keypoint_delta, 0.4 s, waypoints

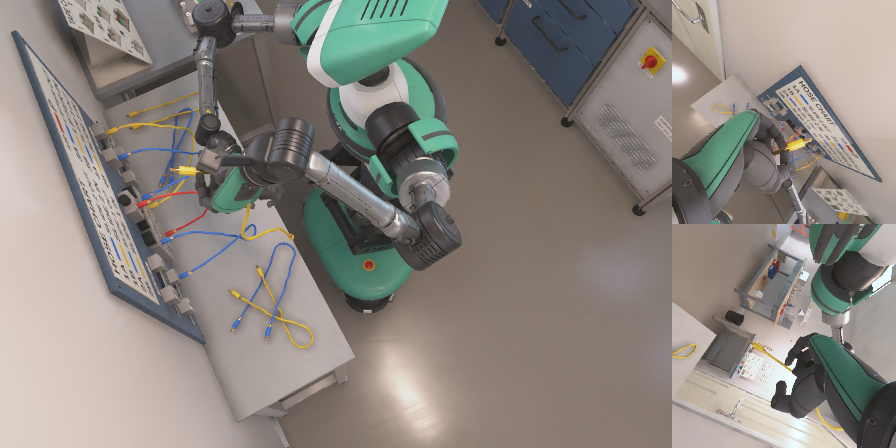R -199 1106 470, 10 29 -95, 99 0 10, 14, tips 17 27 107, 18 68 108, 6 44 74, -10 40 66, -21 39 59. L -233 725 376, -66 40 63, 22 -70 68, 0, tips 19 -36 106, 19 -52 107, 7 -45 63, -10 -43 56, -22 -42 51. Base. Camera 2209, -2 93 36, 100 2 0

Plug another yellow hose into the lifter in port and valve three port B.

R500500500495500500504500500t500499500i500500500m500500500r500500500l500500499 Lt502478486i505519485m500500500r500500500l501501501 B500500500
